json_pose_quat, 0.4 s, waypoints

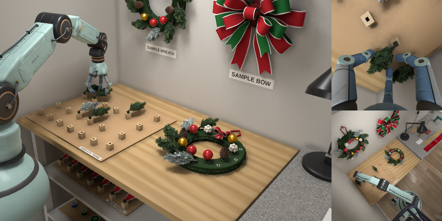R 627 234 63, 1 0 -100, -9 100 0, 49, tips 0 -40 147, 22 19 144, -21 20 144. Base. Camera -408 -904 690, 73 52 -43, 59 -81 3
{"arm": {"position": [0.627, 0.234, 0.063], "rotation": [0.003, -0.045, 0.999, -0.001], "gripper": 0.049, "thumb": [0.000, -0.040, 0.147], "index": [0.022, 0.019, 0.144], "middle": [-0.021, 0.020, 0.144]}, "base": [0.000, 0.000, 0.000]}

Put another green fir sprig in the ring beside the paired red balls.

{"arm": {"position": [0.627, 0.234, 0.076], "rotation": [0.003, -0.043, 0.999, 0.000], "gripper": 0.034, "thumb": [0.000, -0.018, 0.140], "index": [0.017, 0.003, 0.140], "middle": [-0.017, 0.000, 0.139]}}
